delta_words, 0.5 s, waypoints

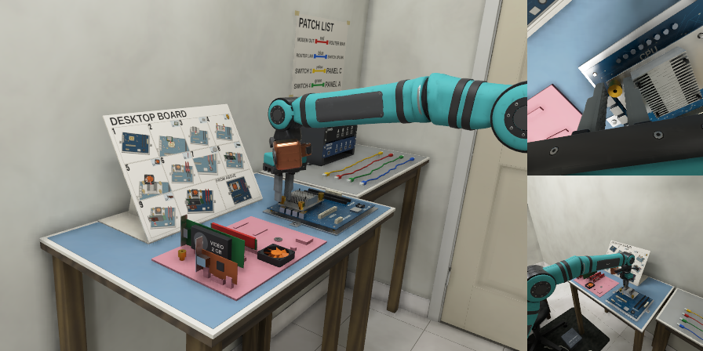R 73 377 1119, 0 100 -1, 82 0 57, 21. Base. Camera 1225, 2 28 96, 100 -6 0

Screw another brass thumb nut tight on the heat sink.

R right 0 cw 28 close 18 B500500500
